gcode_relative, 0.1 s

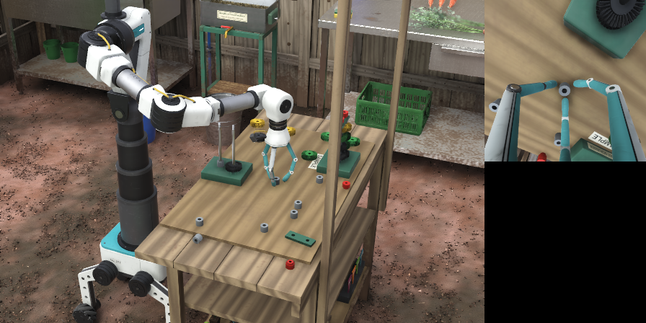R 630 -84 28, 0 0 -100, -5 100 0, 41, tips 0 -27 199, 23 13 200, -23 13 200. Base. Camera 1331 -1991 1290, -34 79 -51, 92 40 0

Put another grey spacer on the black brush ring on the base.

G91 G1 X0.0 Y0.0 Z0.0 A0.0 B0.0 C0.0 S25.4
M100 (thumb) 0.0 5.8 0.1
M100 (index) -4.8 -2.3 0.1
M100 (middle) 4.9 -2.4 0.1
